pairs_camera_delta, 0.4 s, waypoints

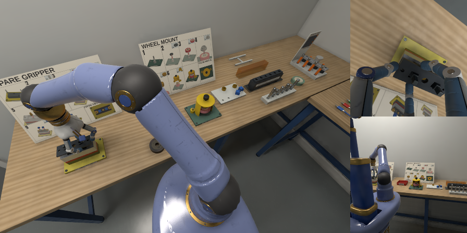R -371 101 620, 2 61 79, -91 33 -23, 50, tips 0 -31 146, 30 18 146, -29 18 147. Base. Head -14 54. Camera 666, 0 -59 -81

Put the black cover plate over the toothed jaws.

position x=-2 y=+3 z=+1 rotation rx=+0.0 ry=+0.0 rz=+0.1 grip=-15 thumb thumb_x=+0 thumb_y=+6 thumb_z=-1 index index_x=-17 index_y=-6 index_z=-6 middle middle_x=+17 middle_y=-6 middle_z=-5 | base forward=+0 left=+0 turn_left=+0.0
